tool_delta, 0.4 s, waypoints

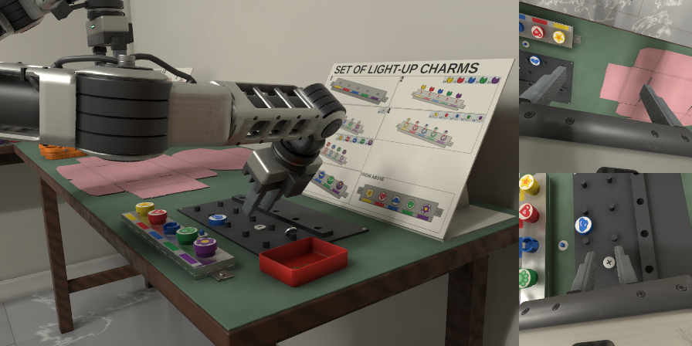R -9 226 765, -41 76 50, 77 0 63, 28. L -281 30 938, 0 100 0, -55 0 84, 110. Base. Camera 1051, -1 22 98, 100 3 0

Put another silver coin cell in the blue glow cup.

R482501520 L500500500 B500500500
